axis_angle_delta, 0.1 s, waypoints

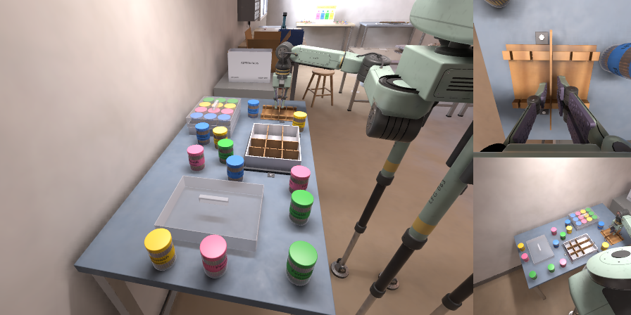R 548 -456 54, 0 0 -100, 100 3 0, 18. Base. Camera 526 656 506, 18 -80 -58, -98 -21 -1

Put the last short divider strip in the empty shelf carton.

position: 0.0 0.0 -0.5; rotation: -0.31 -0.22 -0.93 0.6
base: 0.0 0.0 0.0
